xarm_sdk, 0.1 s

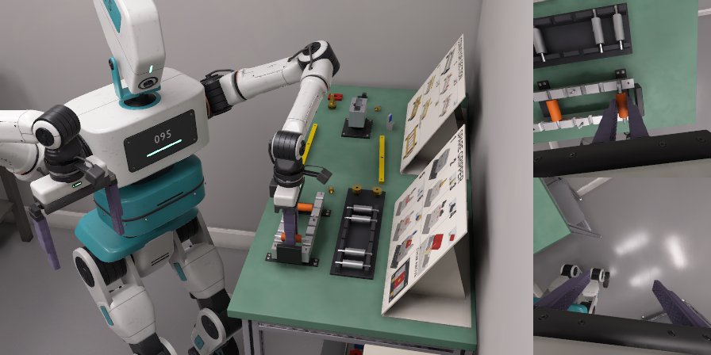R 381 -336 1145, 0 0 -100, 0 -100 0, 128. L 447 135 923, 0 1 -100, 57 -82 0, 18. Base. Camera 1357 -710 1956, -63 53 -57, 67 74 -5
right.set_servo_cartesian([381.2, -336.4, 1145.0, -180.0, 0.0, 0.0])
right.set_gripper_position(850)
left.set_servo_cartesian([446.7, 135.0, 923.3, -179.9, -0.3, 34.9])
left.set_gripper_position(121)
base.move(0.0, 0.0, 0.0)

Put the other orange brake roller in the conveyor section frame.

right.set_servo_cartesian([381.2, -336.4, 1145.1, -180.0, 0.0, 0.0])
left.set_servo_cartesian([447.0, 135.3, 923.8, -179.9, -0.4, 34.9])
left.set_gripper_position(2)
base.move(-0.1, 0.0, 0.0)
